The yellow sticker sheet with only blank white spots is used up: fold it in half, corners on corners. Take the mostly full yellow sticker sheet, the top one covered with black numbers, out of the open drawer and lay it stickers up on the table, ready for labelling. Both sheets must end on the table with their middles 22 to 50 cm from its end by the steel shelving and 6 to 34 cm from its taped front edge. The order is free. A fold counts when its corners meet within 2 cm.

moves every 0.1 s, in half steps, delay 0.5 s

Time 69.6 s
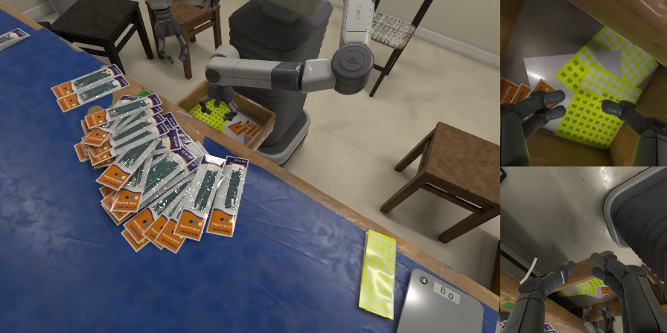C557 R437676490515596477586499551021t500481646i512518647m488519647e466658583 L481694429486599491403488519046t500532630i512469630m488469631e573613400

L503502501
L501522504
L501542504
L500550506
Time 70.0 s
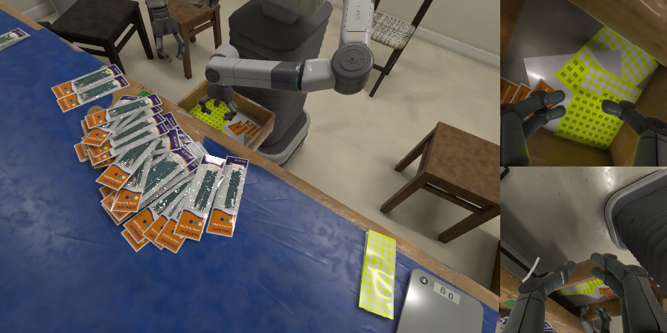C557 R436676490515596476584500554021t500481646i512518647m488519647e465658584 L481694429486599491403488519046t500532630i512469630m488469631e573613399

L499548504
L500544506
L502536506
L501526504
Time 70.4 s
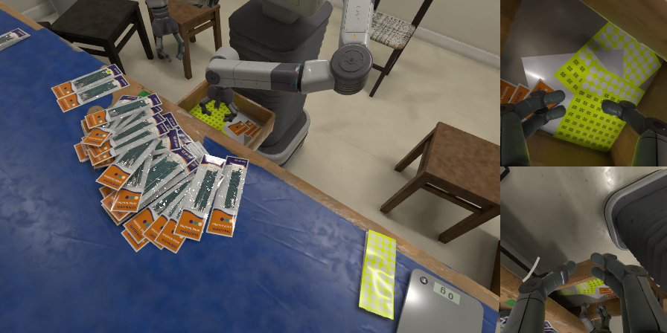C557 R436676490515596476585500553021t500481646i512518647m488519647e465658584 L481697430486599491403488519046t500532630i512469630m488469631e573614400

L499518503
L499512503
L501506502
L501502502
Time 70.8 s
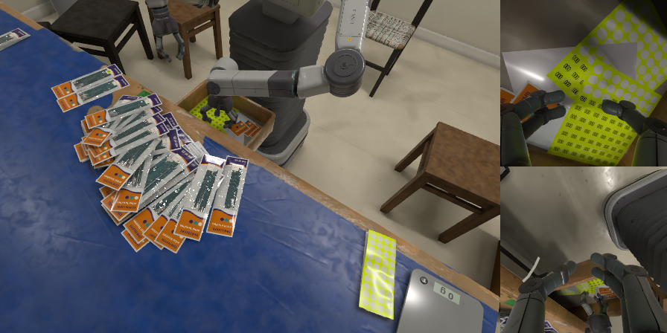C557 R436676490515596476585500553021t500481646i512518647m488519647e465658584 L481707431486599491403488519046t500532630i512469630m488469631e572619402

hold
hold
L498496501
L496498499
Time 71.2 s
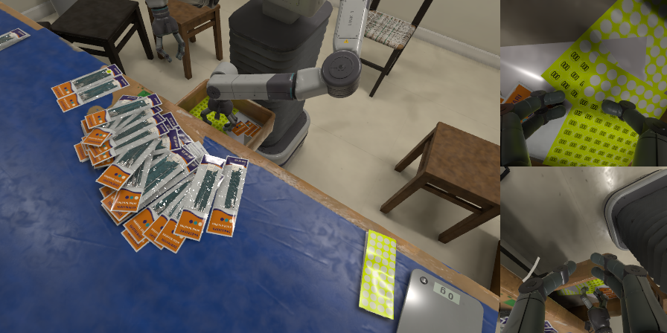C557 R436676490515596476585500553021t500481646i512518647m488519647e465658584 L480711431486599491403488519046t500532630i512469630m488469631e571621404

L496498499
L496500501
L497500503
L497500503
hold
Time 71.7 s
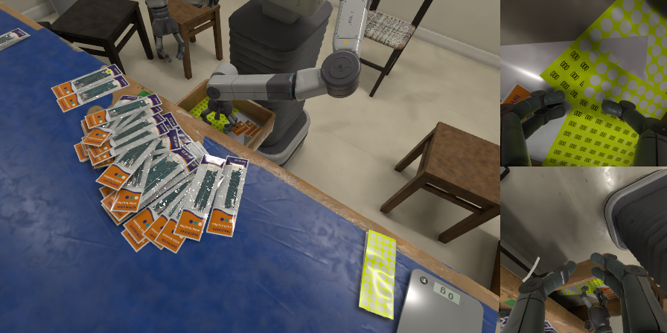C557 R436676490515596476585500553021t500481646i512518647m488519647e465658584 L480712431486599491403488519046t500532630i512469630m488469631e571621404

L499498503
hold
L499496503
hold
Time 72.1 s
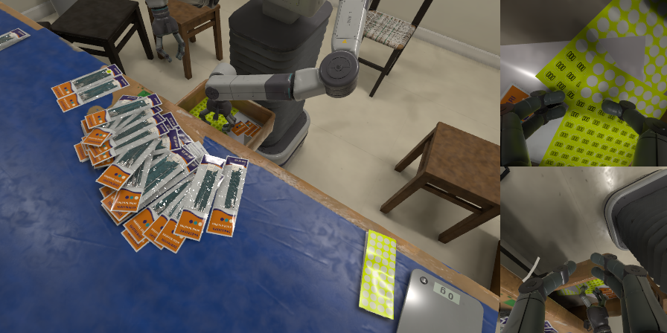C557 R436676490515596476585500553021t500481646i512518647m488519647e465658584 L479712431486599491403488519046t500532630i512469630m488469631e569622404

hold
hold
L501498502
L499498503
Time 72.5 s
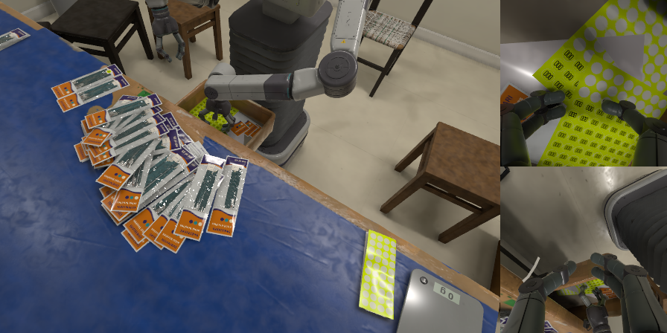C557 R436676490515596476585500553021t500481646i512518647m488519647e465658584 L478712432486599491403488519046t500532630i512469630m488469631e569622405

hold
L499496503
hold
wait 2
L501498502
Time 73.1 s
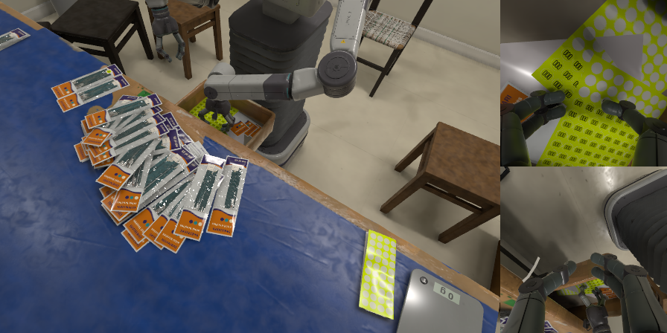C557 R436676490515596476585500553021t500481646i512518647m488519647e465658584 L478712432486599491403488519046t500532630i512469630m488469631e568622405

Lm500501499
hold
L503498501
hold
hold
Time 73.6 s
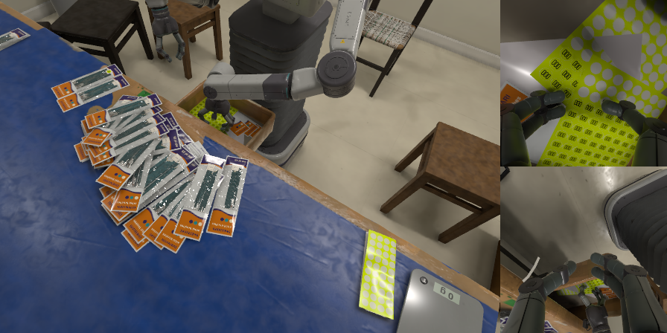C557 R436676490515596476585500553021t500481646i512518647m488519647e465658584 L478712432486599491403488519046t500532630i512469630m488469631e568622405

hold
L502498499
hold
hold
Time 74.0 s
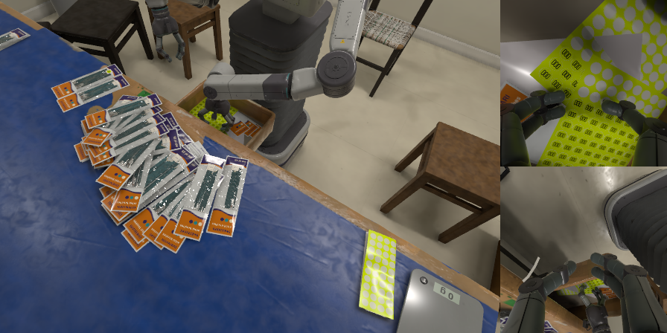C557 R436676490515596476585500553021t500481646i512518647m488519647e465658584 L478712432486599491403488519046t500532630i512469630m488469630e568622405

hold
hold
hold
hold
hold
hold
L504496499
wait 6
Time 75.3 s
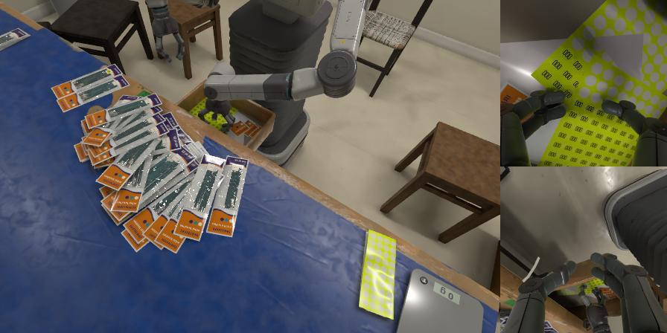C557 R436676490515596476585500553021t500481646i512518647m488519647e465658584 L478712432486599491403488519046t500532630i512469630m488469630e569622405

hold
hold
L503500501
hold
L501500502
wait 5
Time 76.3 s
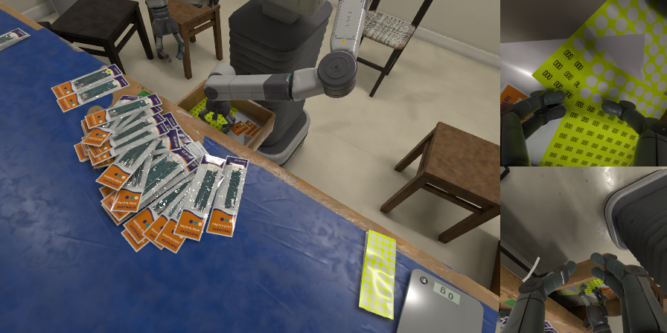C557 R436676490515596476585500553021t500481646i512518647m488519647e465658584 L478713432486599491403488519046t500532630i512469630m488469630e569622405

hold
L501496502
hold
L499496503
L499498503
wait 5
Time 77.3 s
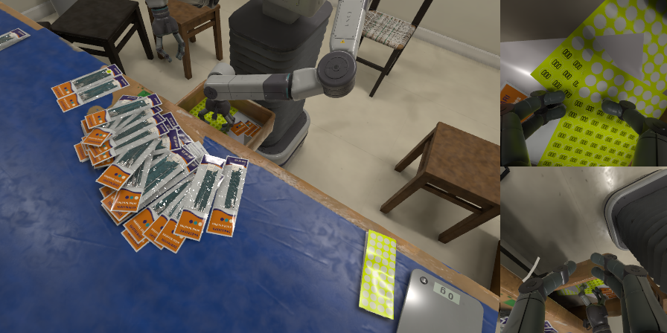C557 R436676490515596476585500553021t500481646i512518647m488519647e465658584 L478713432486599491403488519046t500532630i512469630m488469630e568622405

hold
L501496502
hold
L499494503
L500494500
L500492500
L501490502
L501486502m500500501
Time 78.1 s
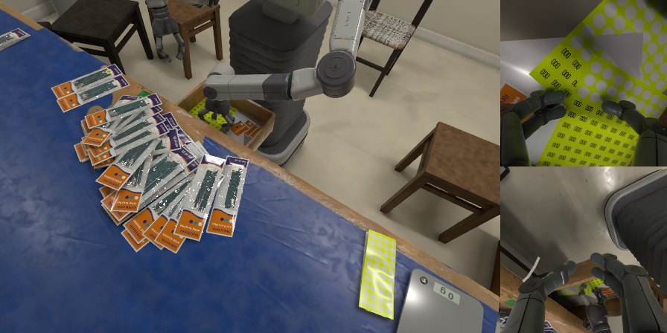C557 R436676490515596476585500553021t500481646i512518647m488519647e465658584 L478713432486599491403488519046t500532630i512469630m488469630e568622405

L501486502
L503486501
L503490501
hold
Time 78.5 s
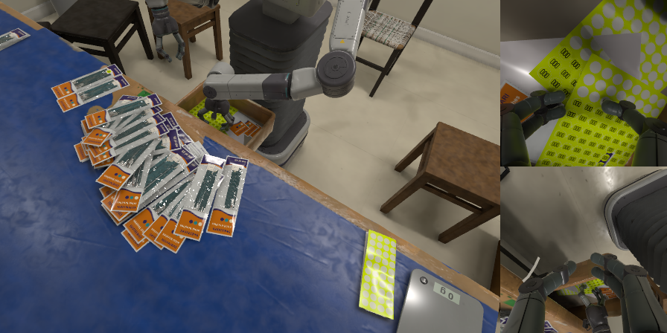C557 R436676490515596476585500553021t500481646i512518647m488519647e465658584 L477712432486599491403488519046t500532630i512469630m488469630e568622405

hold
hold
L501488502m500500499
L499476504
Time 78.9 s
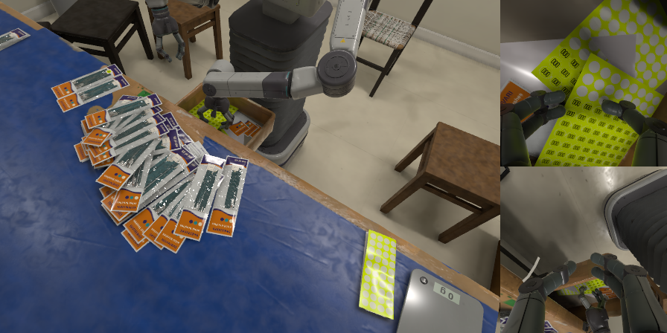C557 R436676490515596476585500553021t500481646i512518647m488519647e465658584 L477710433486599491403488519046t500532630i512469630m488469631e568621404

L497464505
L494456508501502502500
L492448509504502507500m500501500
L488444510511500515500
L487444511514498519500m500502500
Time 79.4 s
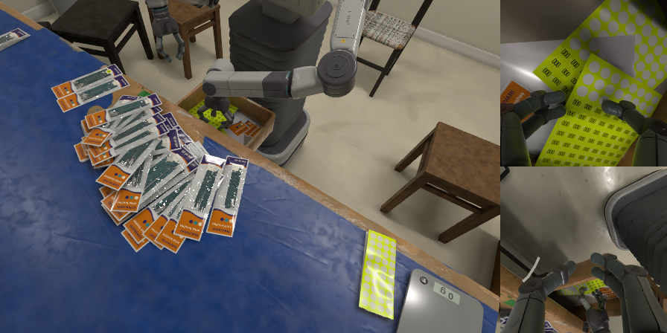C557 R436676490515596476585500553021t500481646i512518647m488519647e465658584 L477709433486599491403488519046t500532630i512469630m488469631e568621404

L485446513515500520500e528486489
L482448516515500520500
L480452517514500519500
L476452518514500519500
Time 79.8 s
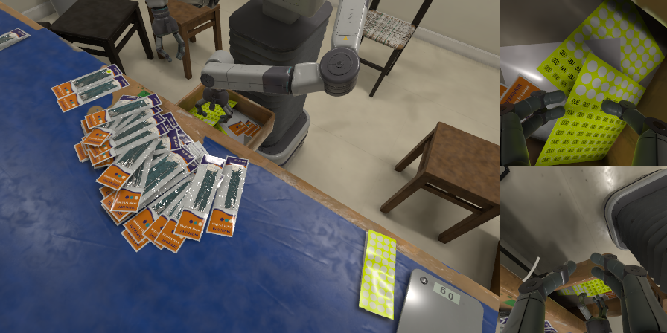C557 R436676490515596476585500553021t500481646i512518647m488519647e465658584 L476700434484598492403486520047t500532630i512469630m488468630e569618402

L475454520515500520500
L473458521518500524500
L472462524519500527500m500499500
L473466521520500529500
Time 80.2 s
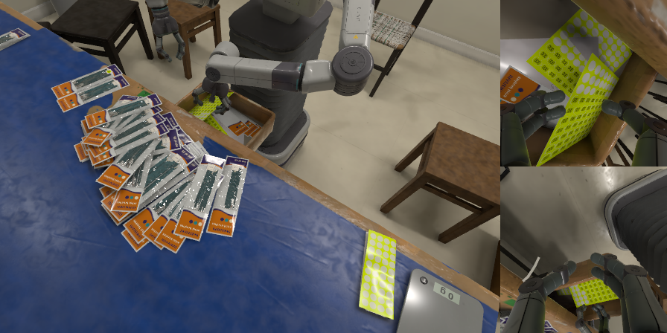C557 R436675490515596476585500553021t500481646i512518647m488519647e465658584 L472690437470595501406470517046t500532630i512469630m488469631e575615400

L476470522521500527500
L476474518519500526500
L480482515515500522500
L483488514511500515500
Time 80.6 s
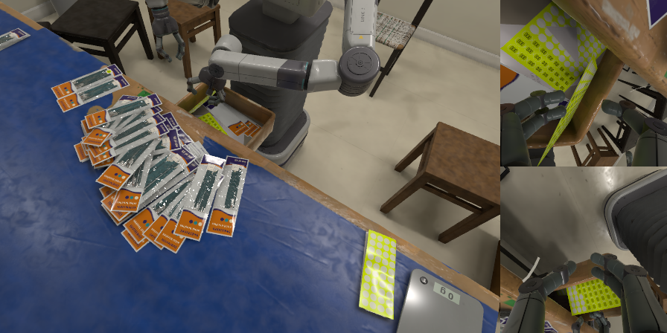C557 R436676490515596476585500553021t500481646i512518647m488519647e465658584 L466680441457589511411455513046t500532630i512469630m488470630e579616400

L486496515507500510500
L485500513
L487506512
L487508512496500495500
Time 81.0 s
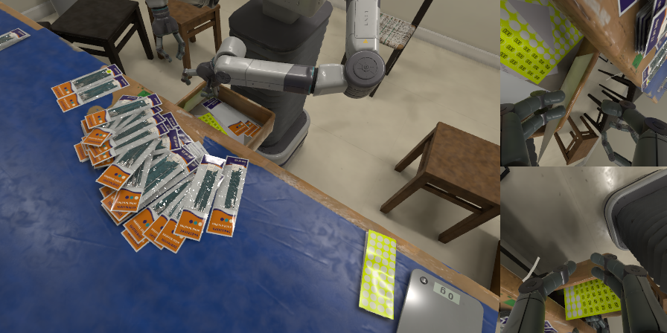C557 R436676490515596476585500553021t500481646i512518647m488519647e465658584 L460674445439576524423437505046t500532630i512469630m488469630e584620402

L487512512490500488500t500499500i500502500m500501500
L486508509481504485500i500501500
L489508504472508486500i500502500m500502500
L490504501469512487500t500497499i500501500m500501500
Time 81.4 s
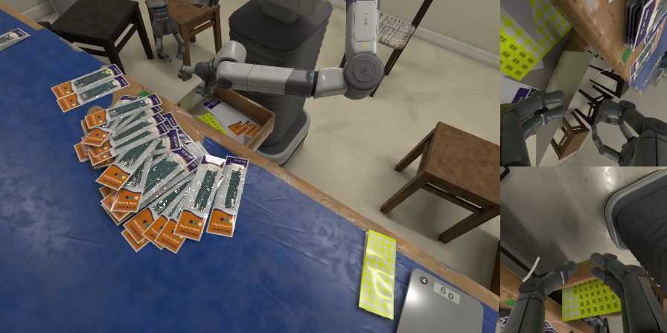C557 R436676490515596476585500553021t500481646i512518647m488519647e465658584 L457673448435571527427432502046t500532630i512469630m488469630e584622403

L492506501469512487500t500495499i500502500m500502500
L491504499469510487500t500498500i500501500m500501500e441472500
L489504497469510487500t500498500i500502500m500502500
L488504495469510487500m500502500
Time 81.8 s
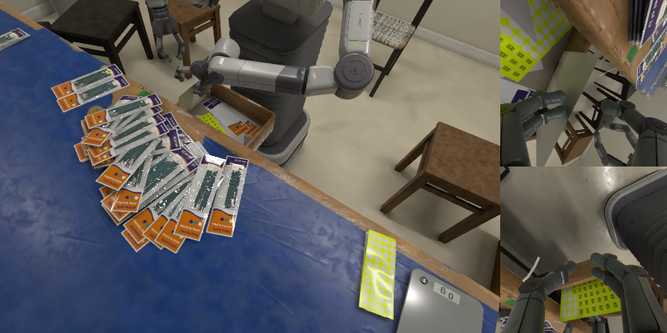C557 R436676490515596476585500553021t500481646i512518647m488519647e465658584 L454676449440576523423437507045t500532630i512469630m488469630e577622404

L489504493467510487500t500500499i500501500m500501500
L488502487465508490500t500498499i500502499m500502499
L489502485466508492500t500497500i500505500m500505500
L488500481467508494500
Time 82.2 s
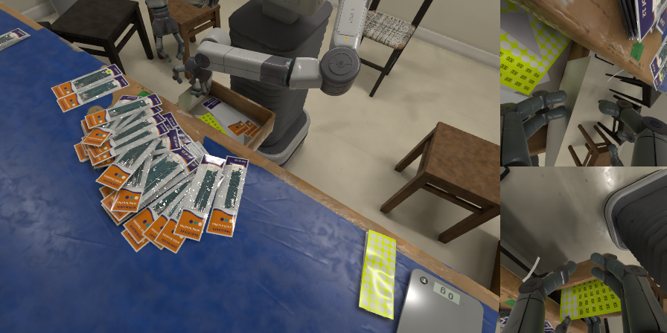C557 R436676490515596476585500553021t500481646i512518647m488519647e465658584 L452678449449585509419448526040t500528629i512471630m488471630e566617403

L487502479467508494500t500497501i500504501m500504501
L487502479465508494500i500504500m500505500
L488502481468508493500t500498500i500505500m500505500
L492498488480504496500t500497500i500505500
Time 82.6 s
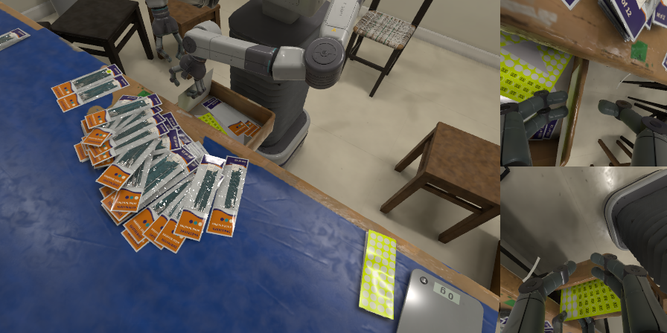C557 R436676490515596476585500553021t500481646i512518647m488519647e465658584 L449679447457590492417464542038t500527629i512472630m488472630e555612404

Lt500497500
L504498499498500501500t500497500
Lt500500499m500501500
Lt500499500i500502500m500502500
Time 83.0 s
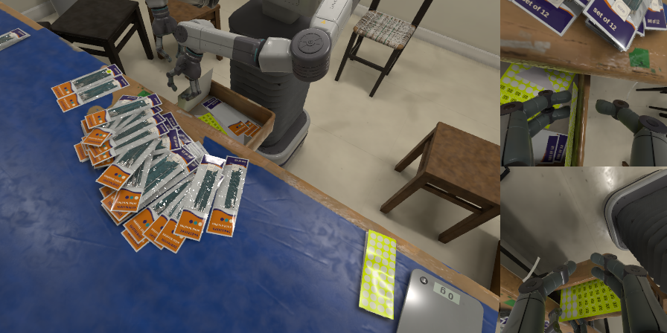C557 R436676490515596476585500553021t500481646i512518647m488519647e465658584 L446680442460588473419479554030t500524629i512477631m488478631e546608406

Lt500501500i500501500m500501500
L503496501499500498500t500498499i500502499m500502499
L503496503t500498500i500502500m500502500
L503496503497500499500t500495500i500505500m500505500
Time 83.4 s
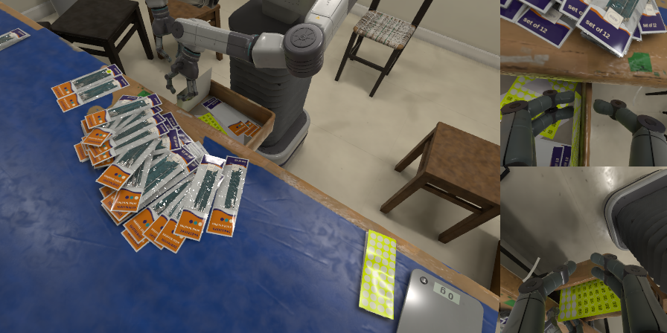C557 R436676491515596476585500553021t500481646i512518647m488519647e465658584 L445681440461586466419486557022t500521630i512482630m488481630e543607408

L503498503t500495501
L503498503499500498500i500505500m500505500
L503498501499500498500t500496500i500505500m500505500
L503496501t500496500i500505500m500505500
L504496501497500499500t500496500i500505500m500505500
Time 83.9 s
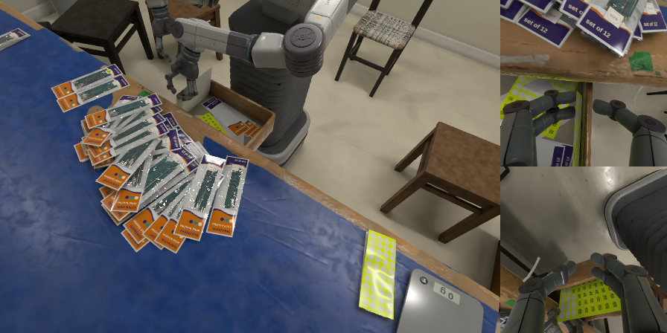C557 R436676491515596476585500553021t500481646i512518647m488519647e465658584 L445681440462586466419487558019t500520629i512484630m488483630e542607408

Lt500496500i500505500m500505500
Lt500496500i500504500m500504500
Lt500496500m500503500
L503496501t500500499i500501500m500500499
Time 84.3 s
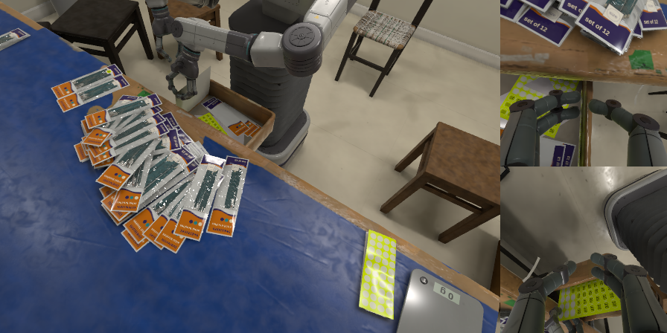C557 R436676491515596476585500553021t500481646i512518647m488519647e465658584 L445681441463586465419489558007t500514630i512490630m488489630e541607408

L503494501t500499498i500502499m500501499
L502490499499500496500t500497497i500503498m500503498
L503486497496500493500t500495497i500504497m500504498
L505480496493500492500i500503498
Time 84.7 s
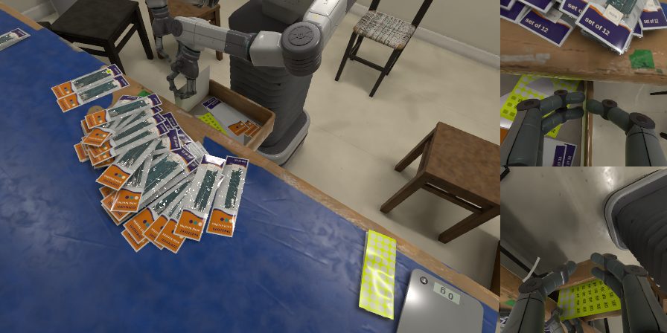C557 R436676491515596476585500553021t500481646i512518647m488519647e465658584 L445681441464586464419490558000t500510630i512494631m488494630e541606409

L507474496493500490500
L509464495493498492500i500503499
L512456492496496493500
L516448491498494494500m500504498
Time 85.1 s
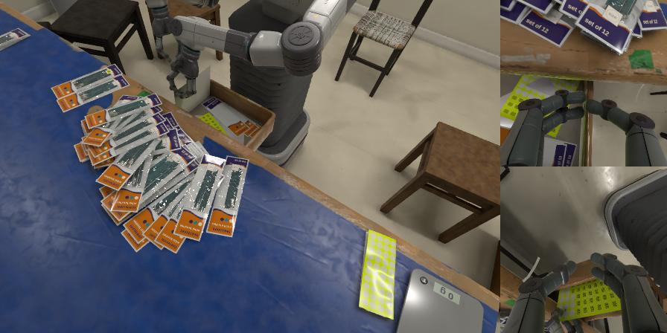C557 R436676490515596476585500553021t500481646i512518647m488519647e465658584 L445680441464586464419491558000t500510629i512495630m488494630e541606409

L518444490499494496500
L518442490499494496500
L516440491499492496500
L516440491499492498500
